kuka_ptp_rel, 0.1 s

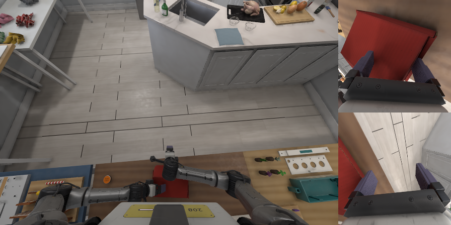R joints 7 19 -78 113 -13 -91 -12, 225 -1 175, 41 1 -91, 91 0 41, 94. L joints 2 44 -92 114 -1 -35 -88, 38 75 119, 0 -58 -82, 1 82 -58, 93. Torso joints 632. Base. Head 0 69. Camera 216 1 956, 36 0 -93, 0 -100 0

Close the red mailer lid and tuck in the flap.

R: PTP_REL {A1 -0.69, A2 -0.24, A3 -0.19, A4 -1.01, A5 0.04, A6 0.60, A7 0.44}
L: PTP_REL {A1 -0.05, A2 0.11, A3 0.00, A4 0.04, A5 -0.04, A6 0.03, A7 0.01}
L: GRIP(94.0)
